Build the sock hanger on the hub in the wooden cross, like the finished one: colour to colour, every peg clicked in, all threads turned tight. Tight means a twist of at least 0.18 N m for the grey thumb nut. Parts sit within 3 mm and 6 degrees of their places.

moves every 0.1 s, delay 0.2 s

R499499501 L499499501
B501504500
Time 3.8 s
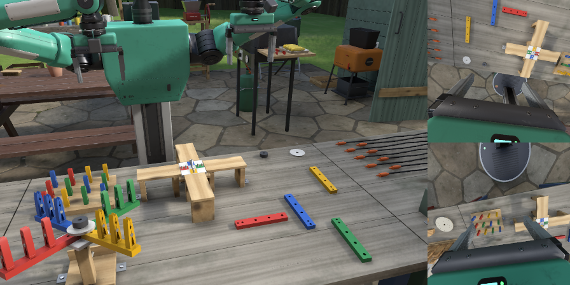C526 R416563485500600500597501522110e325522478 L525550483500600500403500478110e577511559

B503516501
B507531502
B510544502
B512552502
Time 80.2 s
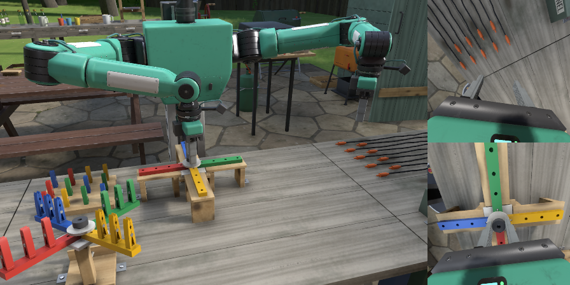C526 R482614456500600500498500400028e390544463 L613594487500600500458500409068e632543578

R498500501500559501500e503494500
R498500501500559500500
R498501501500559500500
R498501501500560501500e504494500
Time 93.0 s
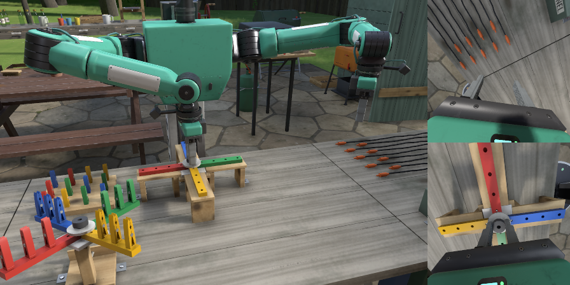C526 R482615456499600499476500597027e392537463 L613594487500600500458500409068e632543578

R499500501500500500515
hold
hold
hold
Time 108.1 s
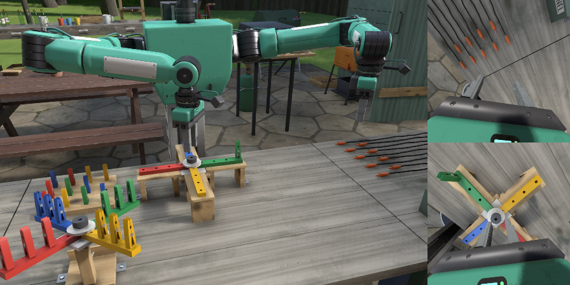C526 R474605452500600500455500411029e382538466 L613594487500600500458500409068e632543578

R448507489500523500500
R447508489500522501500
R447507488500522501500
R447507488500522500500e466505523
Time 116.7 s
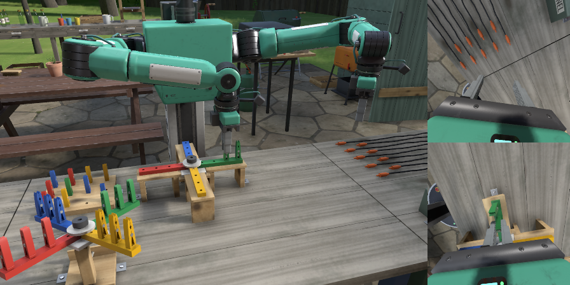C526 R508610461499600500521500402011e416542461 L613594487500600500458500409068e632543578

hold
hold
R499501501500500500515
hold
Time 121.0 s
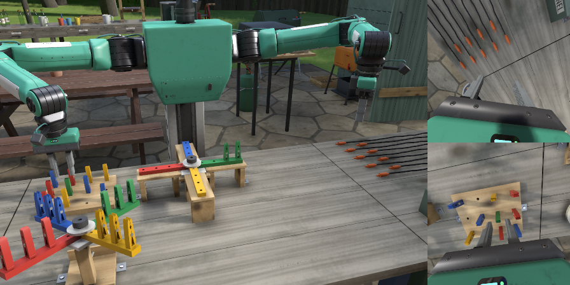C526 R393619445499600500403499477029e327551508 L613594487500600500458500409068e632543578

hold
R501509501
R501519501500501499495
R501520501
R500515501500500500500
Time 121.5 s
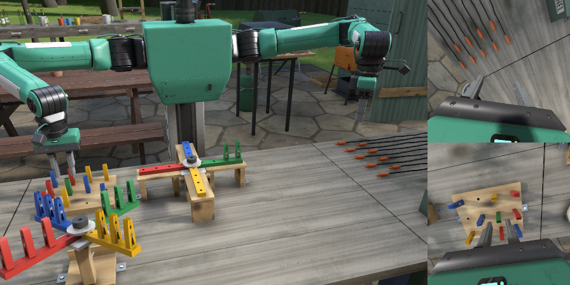C526 R394622445499600500403499477029e327552507 L613594487500600500458500409068e632543578

R500510502
R500505501
R500502501
hold
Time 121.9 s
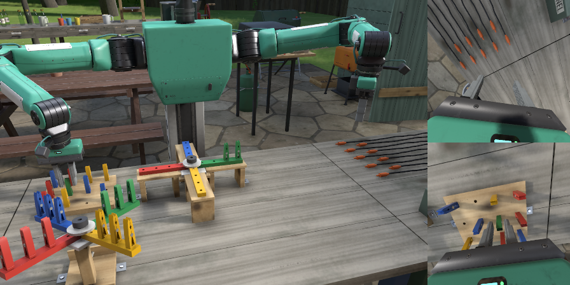C526 R394628445499600501403499477024e328553506 L613594487500600500458500409068e632543578

hold
R500499501500500500476
hold
hold
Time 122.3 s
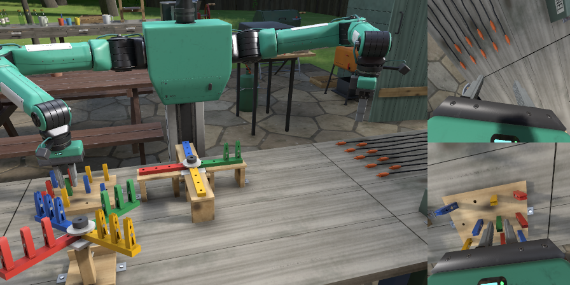C526 R394628445499600501403499477022e328553506 L613594487500600500458500409068e632543578

hold
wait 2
R502483501
R506467501500499500500
R516457503500494500500
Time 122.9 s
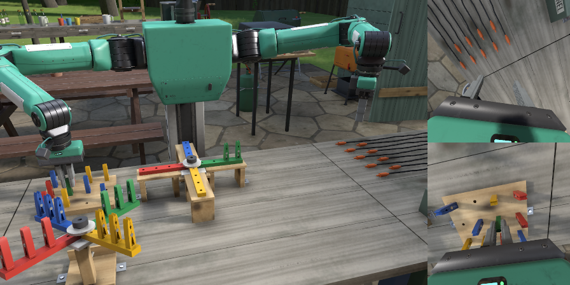C526 R394628445499600501403499477011e328553507 L613594487500600500458500409068e632543578

R525457504500487500500e508484488
R537467504500480500500e516482478
R546481505500477500500e523485470
R552489506501475499500e528488466
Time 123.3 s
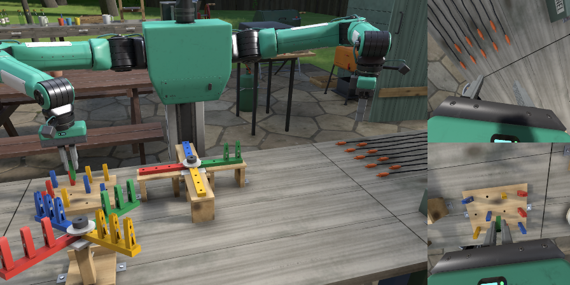C526 R405609447499600500408499460011e331547502 L613594487500600500458500409068e632543578

R554491507501474499500e530486466
R554492508500474499500
R555492508500475499500
R554493507500475499500
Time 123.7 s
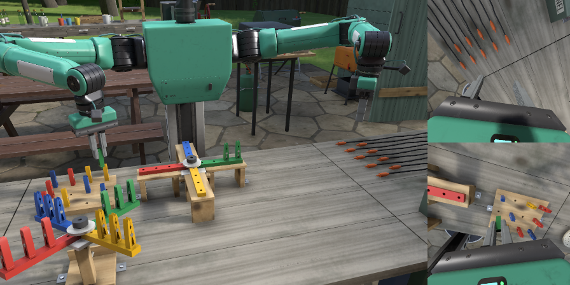C526 R425606449499600501427499431011e345541488 L613594486500600500458500409068e632543578

R554492506500475499500
R555492507500475499500e546490471
R555492507500474500500e548490473
R554492507500474500500e548492476
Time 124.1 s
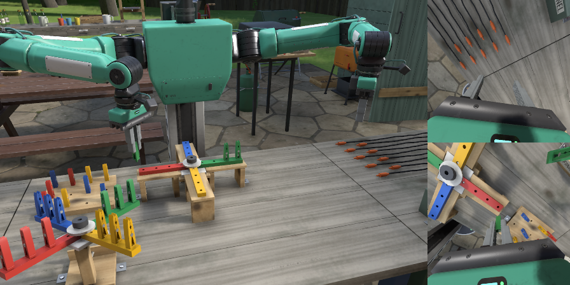C526 R449602453499600501458500409011e363537475 L613594487500600500458500409068e632543578

R554493507500475499500
R554494507500476499500
R553496507501478499500
R551497507500482499500
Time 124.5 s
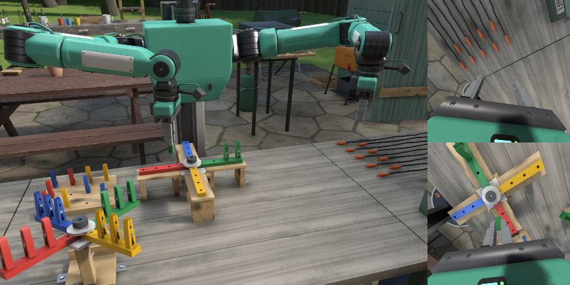C526 R477599456498600500501500400011e385535466 L613594487500600500458500409068e632543578

R546499506500487499500e547500491
R533504505
R518509503
R506507501499500499500
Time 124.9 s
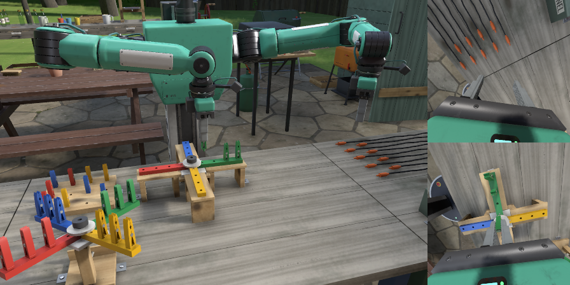C526 R497599459498600501521501402011e405535462 L613594487500600500458500409068e632543578

hold
hold
R499499501500500500500
hold
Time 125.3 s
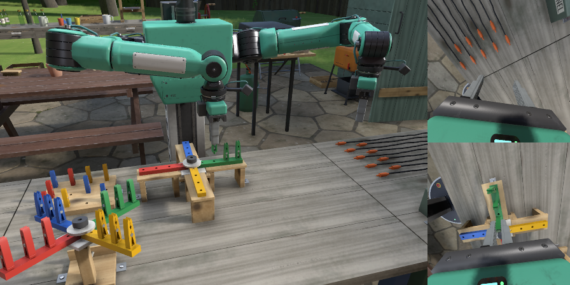C526 R498602459499600500521501402011e406536462 L613594487500600500458500409068e632543578

R499499501
hold
hold
hold
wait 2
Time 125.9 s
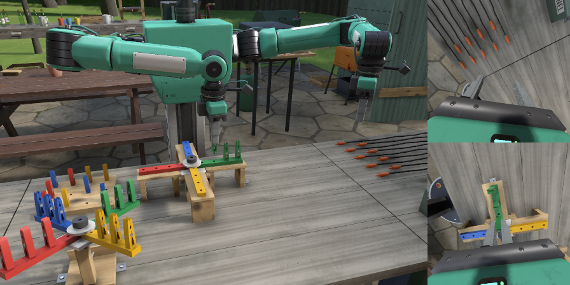C526 R499601459499600501521501402011e407536462 L613594487500600500458500409068e632543578

hold
R498499501
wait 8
R498508500501500500500
R498516500501501500500
R499515500
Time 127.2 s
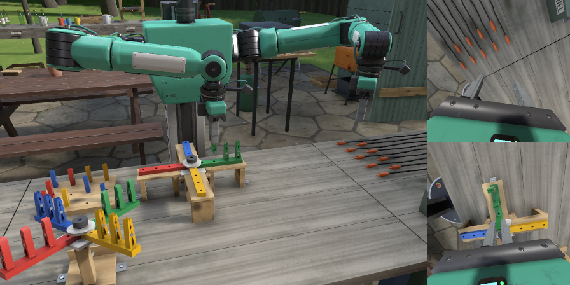C526 R498602459499600501521501402011e406537462 L613594487500600500458500409068e632543578

R499509501
R499505502
R499504501
R499509501
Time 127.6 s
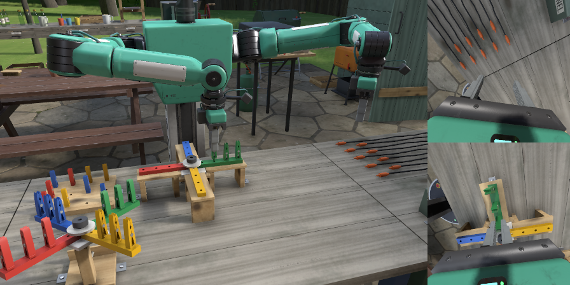C526 R498608459499600501520502402011e407540461 L613594487500600500458500409068e632543578

R498515501
R499514501
hold
R499506500
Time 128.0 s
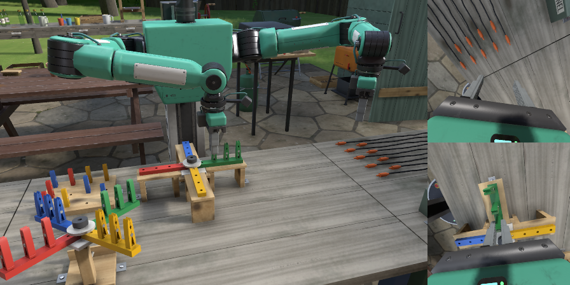C526 R498610459499600501520501402011e407541461 L613594487500600500458500409068e632543578

R498502500
hold
R498501501
hold
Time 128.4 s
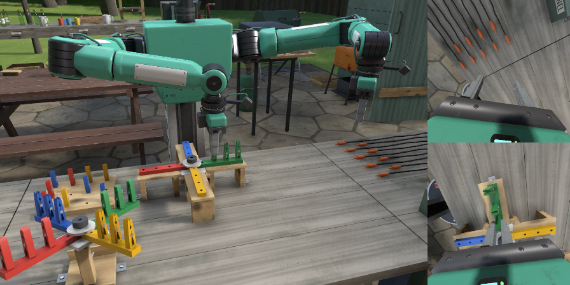C526 R498610459499600502520502402011e407541461 L613594487500600500458500409068e632543578

hold
R499501501500500500515
hold
hold
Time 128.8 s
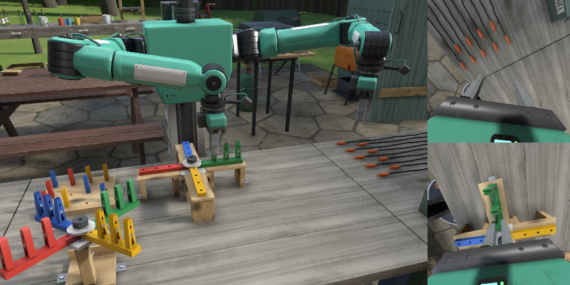C526 R498610459499600501520501402024e407541461 L613594487500600500458500409068e632543578

hold
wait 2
R498486500
R497474500500501500500
R490474502500507500500
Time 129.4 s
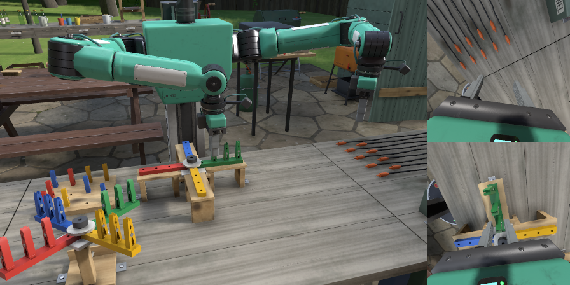C526 R498608459499600501520502402026e407540461 L613594487500600500458500409068e632543578

R479481503500515500503e482487505
R464493503500522500500e468491507
R453502505500527500500e458498509
R448508505500529501500e454502511
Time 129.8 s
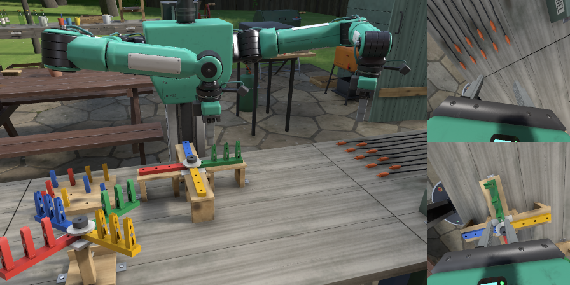C526 R490601460499600501499501400029e398534463 L613594487500600500458500409068e632543578

R448509505500529501500e454502514
R448509506500529501500e452502517
R448509506500529501500
R448510505500529501500
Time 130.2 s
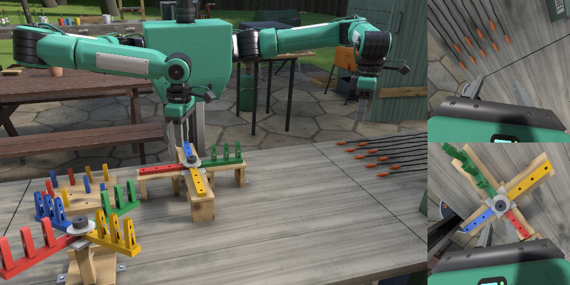C526 R467605461499600501457501410029e376535469 L613594487500600500458500409068e632543578

R448510505500528501500
R448509505500528501500
R448509505500529501500e456509531
R448510505500528501500e458508534
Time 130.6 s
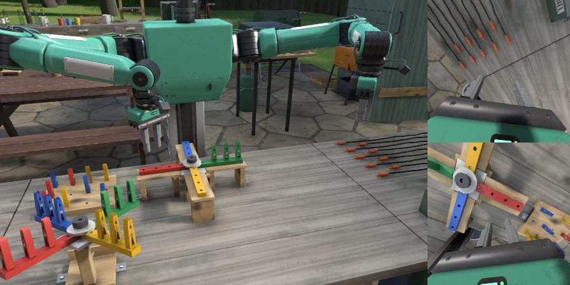C526 R448609462499600501426500433029e355539479 L613594487500600500458500409068e632543578

R449510505500525501500
R452510505499520501500
R457511505500515501500
R471513503500508500500
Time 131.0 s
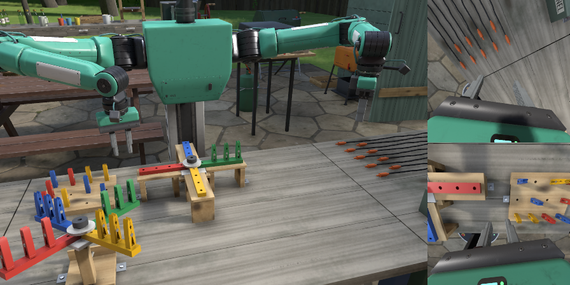C526 R425613464499600502406500467029e337544495 L613594487500600500458500409068e632543578

R486513501
R495508501
R499502501
hold
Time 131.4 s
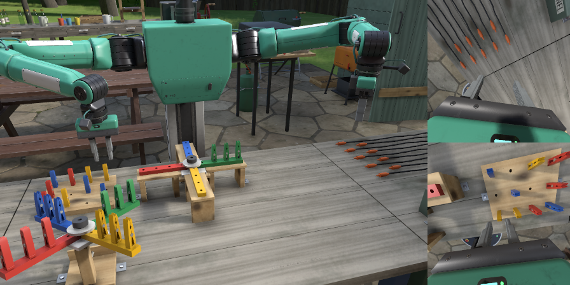C526 R415619464499600501403500477029e331548501 L613594487500600500458500409068e632543578

R500499501
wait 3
R501499501
hold
hold
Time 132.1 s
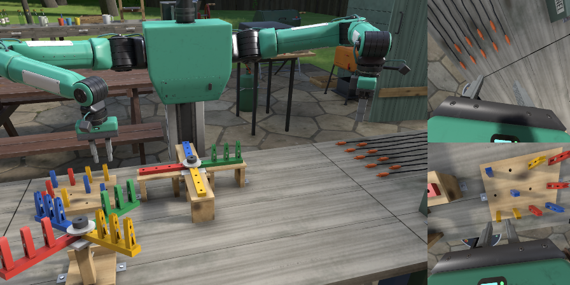C526 R415619465499600501403500477029e332548501 L613594487500600500458500409068e632543578

hold
R500510500
R500519499500500500495
R500520500
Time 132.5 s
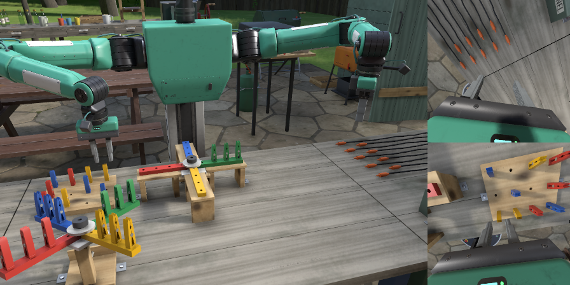C526 R415621464499600501403499477029e332549501 L613594487500600500458500409068e632543578

R499516501
R499510501e502499497
R499505501
R500501501
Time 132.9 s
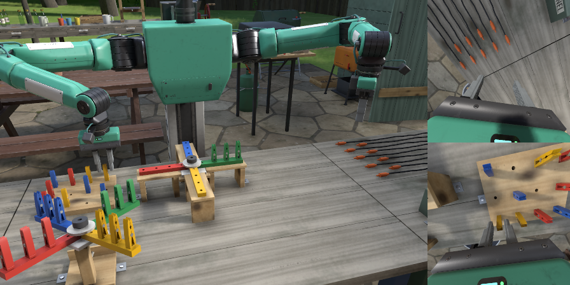C526 R415628464499600502403499477024e333550499 L613594487500600500458500409068e632543578

hold
hold
R500499501500500500476
hold
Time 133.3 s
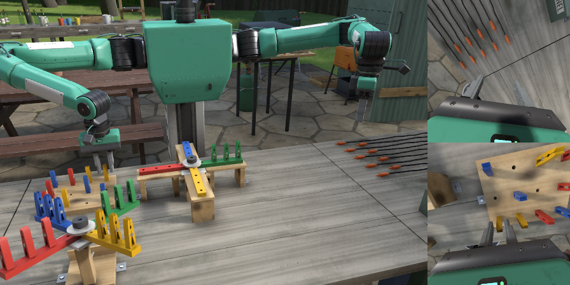C526 R415628464499600501403499477022e333550499 L613594487500600500458500409068e632543578

hold
hold
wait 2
R502488500
R507476498
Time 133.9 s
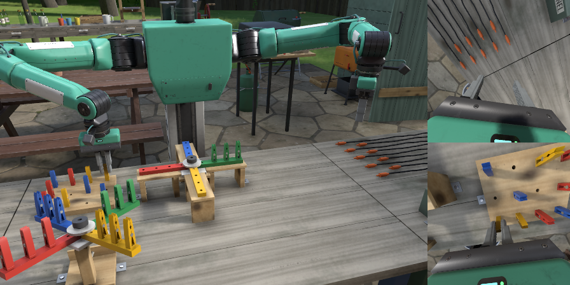C526 R415628464499600501403499477011e333550499 L613594487500600500458500409068e632543578

R520471494
R531471489
R538473486
R541474485500501500500e534480468
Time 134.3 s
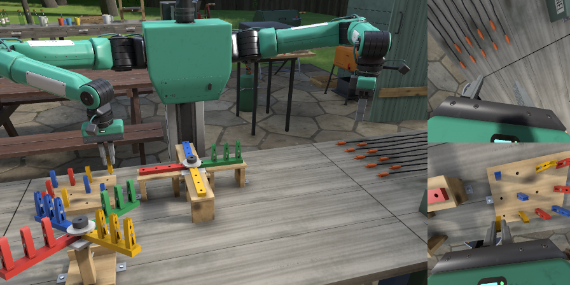C526 R423617461499600501403499477011e338546493 L613594487500600500458500409068e632543578

R541474485e536480470
R542475485e538482472
R544481484
R545488483500501500500
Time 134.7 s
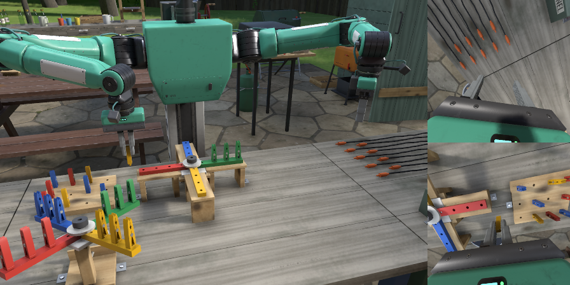C526 R442606455499600502403499477011e354537481 L613594487500600500458500409068e632543578

R546492483
R546493483499501499500
R547493483
R546493483e547494483
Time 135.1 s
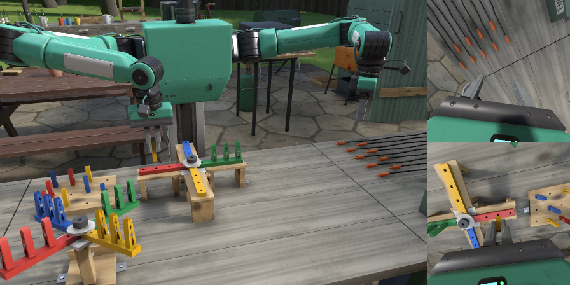C526 R465602447499600502402499479011e374534470 L613594487500600500458500409068e632543578

R543494485
R538496487
R526502491
R513506494
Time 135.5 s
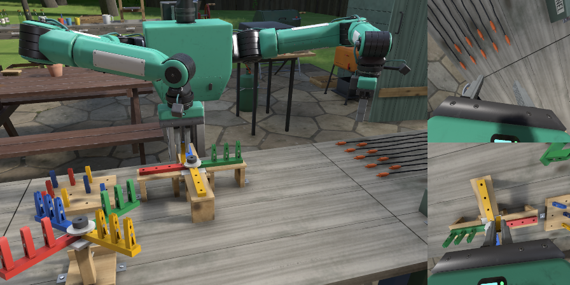C526 R482600441499600502402499479011e393532464 L613594487500600500458500409068e632543578

R504505498
hold
hold
hold
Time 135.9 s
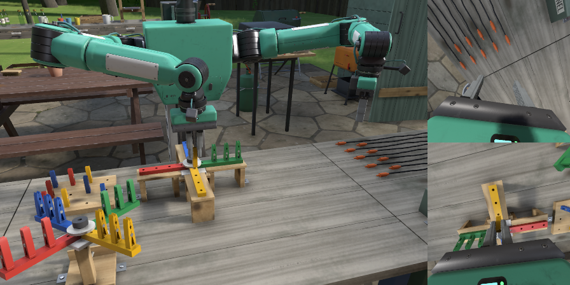C526 R486602440499600501402499479011e397534463 L613594487500600500458500409068e632543578

hold
hold
hold
R498499501
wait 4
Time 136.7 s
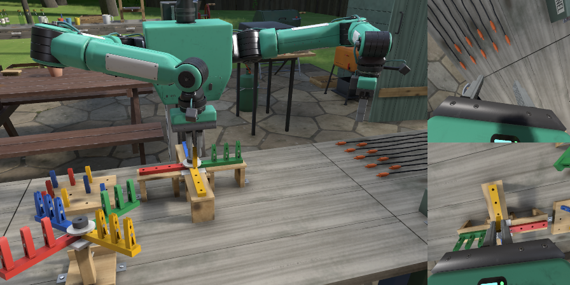C526 R486602440499600501402499479011e397534463 L613594487500600500458500409068e632543578

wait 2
R499507501499500500500
R500514502498499499500
R500513502
R500507501
R499504501
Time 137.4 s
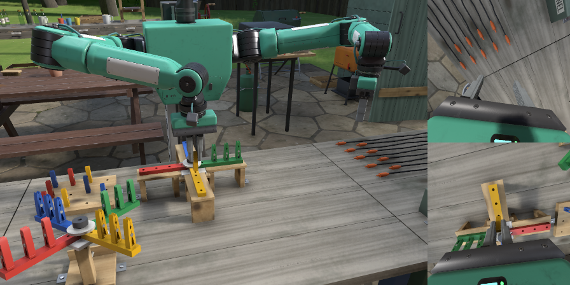C526 R486606440500600499402500478011e397536463 L613594487500600500458500409068e632543578

R499502501
R499501501
R499503501
R498510501
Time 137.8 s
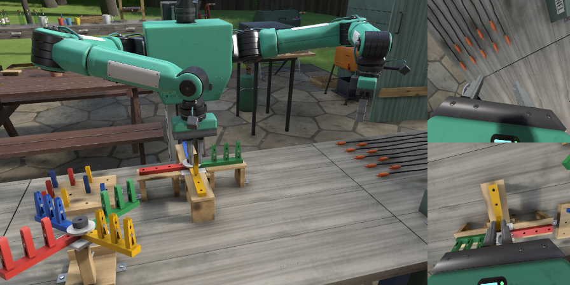C526 R486608440500600499402500478011e397536463 L613594487500600500458500409068e632543578

R498516501
R499516501
hold
R499508501
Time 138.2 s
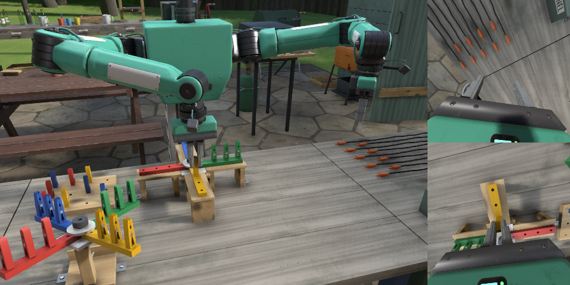C526 R486610440500600499402500478011e397538462 L613594487500600500458500409068e632543578

R498504501
R498503501
hold
hold
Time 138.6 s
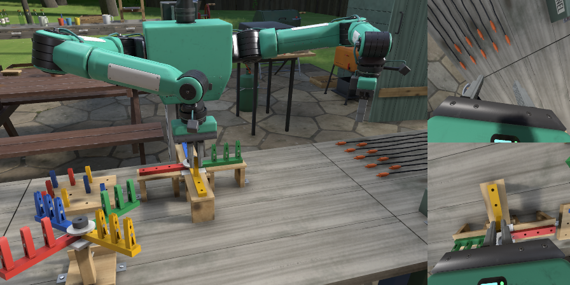C526 R486610440500600500402500478011e397538463 L613594487500600500458500409068e632543578

hold
R499503501500499501515
hold
R499503501500500500500
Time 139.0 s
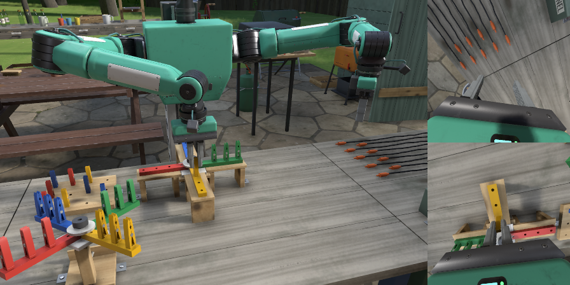C526 R486610440500600500403499477026e398538462 L613594487500600500458500409068e632543578

hold
hold
hold
hold
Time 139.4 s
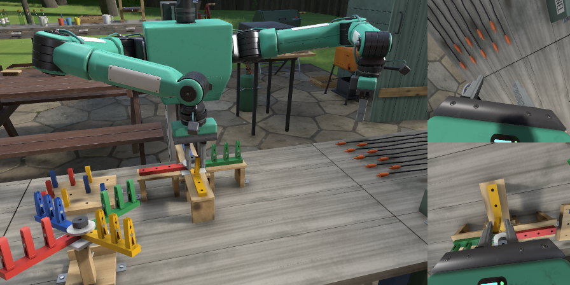C526 R486611440500600500403500478026e398538462 L613594487500600500458500409068e632543578

hold
R498485501
R497473501
R489473504
R478482507500500500503
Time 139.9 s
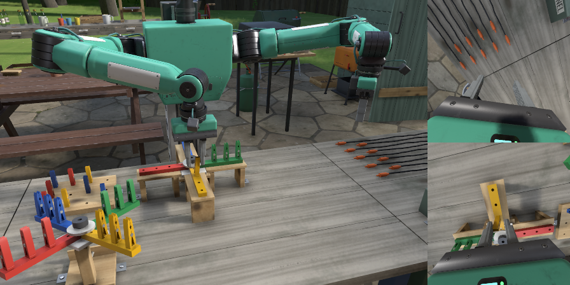C526 R486605440500600499403500478026e397535463 L613594487500600500458500409068e632543578

R464492510e468494510
R453502514
R448507515
R448509515
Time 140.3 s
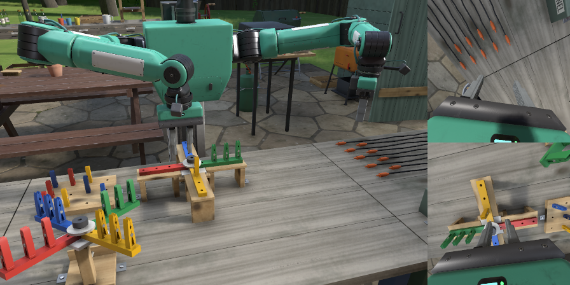C526 R472601444500600499403500478029e383533467 L613594487500600500458500409068e632543578

R449510515
R449510515
R448510515e458508526
R448510515
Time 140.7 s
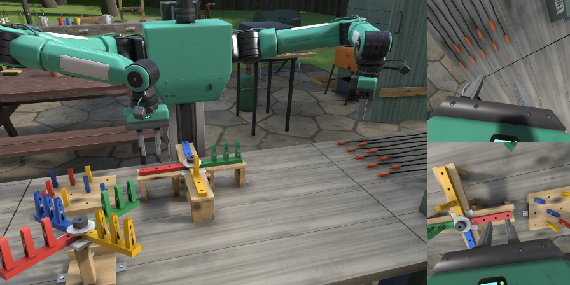C526 R447606450500600499403500478029e361537476 L613594487500600500458500409068e632543578

R449509515500499500500
R449510515
R449510515
R450510515
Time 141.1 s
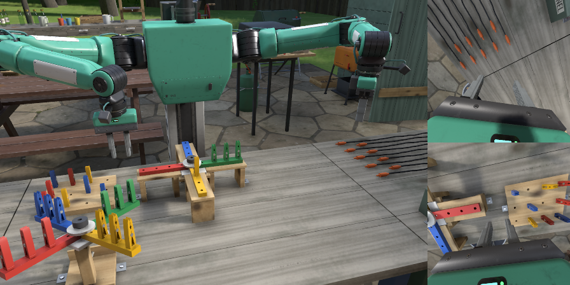C526 R427610455500600499403500477029e341542491 L613594487500600500458500409068e632543578

R452510514
R458510512
R472512508
R486514505
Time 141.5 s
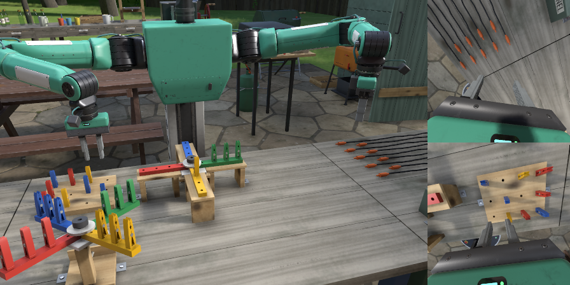C526 R406615460500600499403500477029e327550508 L613594487500600500458500409068e632543578

R495509502
hold
hold
hold
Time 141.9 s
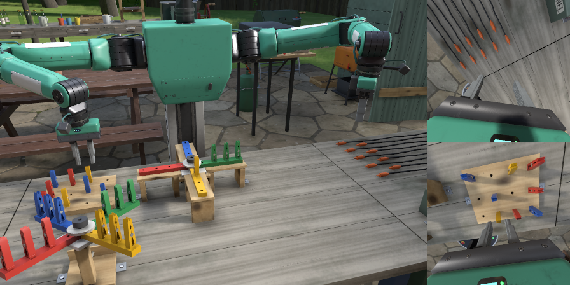C526 R403619461500600500403500477029e325552511 L613594486500600500458500409068e632543578

hold
hold
R501499501e502496497
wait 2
R500500501
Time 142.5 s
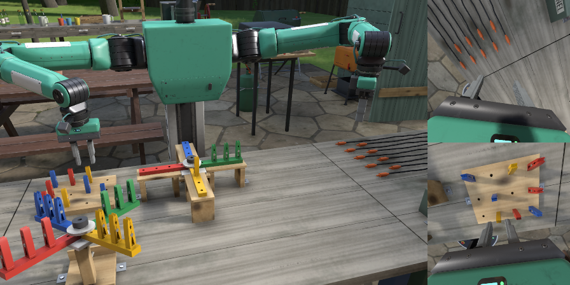C526 R403619461500600500403500477029e325551511 L613594487500600500458500409068e632543578

hold
R500501500
R499509500
R499518501500500500495
R499520502
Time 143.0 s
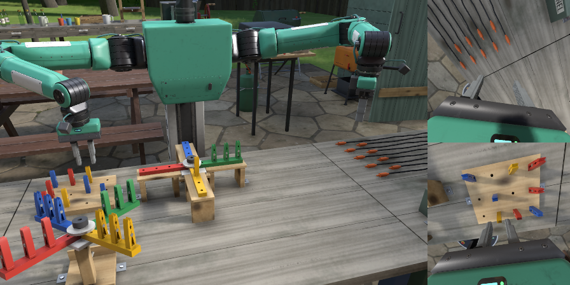C526 R403620461500600499403500477029e325551511 L613594487500600500458500409068e632543578

R500516501
R500510501
R500505501
hold
